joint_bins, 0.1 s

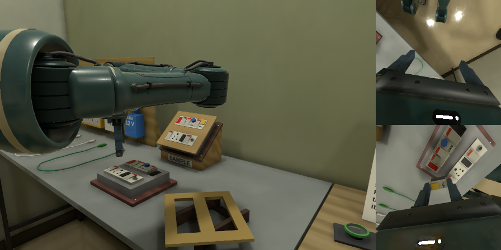R joints 89 58 -84 118 91 -94 -39, 400 -234 894, 1 0 -100, -99 -14 -1, 41. L joints 115 47 -81 128 -60 100 -95, 296 148 1028, 0 0 -100, 0 100 0, 110. Torso joints 303. Base. Camera -327 -431 1116, 97 -1 -22, -1 -100 0

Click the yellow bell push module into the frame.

126 143 130 133 129 129 144 72 128 128 128 128 128 128 128 255 128 128 128 128
